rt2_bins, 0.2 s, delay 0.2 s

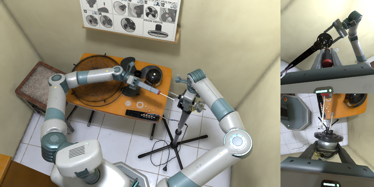R 640 -180 984, 0 -2 -100, 100 -2 0, 81. L 610 3 982, 1 -100 3, -47 2 88, 30. Base. Camera 37 -263 2259, 36 24 -90, 50 -87 -3

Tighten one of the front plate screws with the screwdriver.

0 128 128 128 128 128 128 113 128 128 128 128 131 128 215 128 128 128
